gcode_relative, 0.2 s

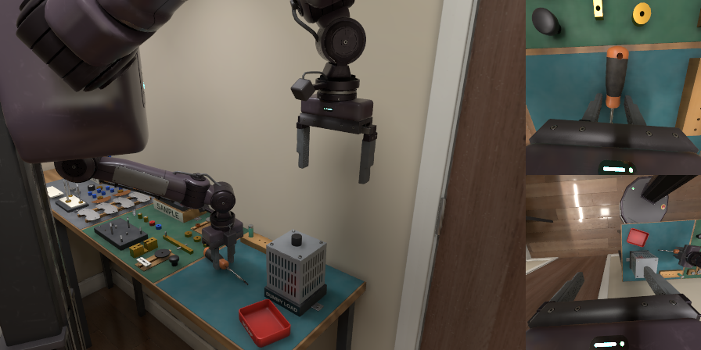R 432 -169 421, 0 0 -100, -50 86 0, 110. L 310 211 22, -2 5 -100, 93 36 0, 40. Base. Camera 116 -721 647, 30 88 -36, 94 -33 -1

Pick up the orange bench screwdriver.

T2 G91 G1 X0.2 Y0.2 Z-4.6
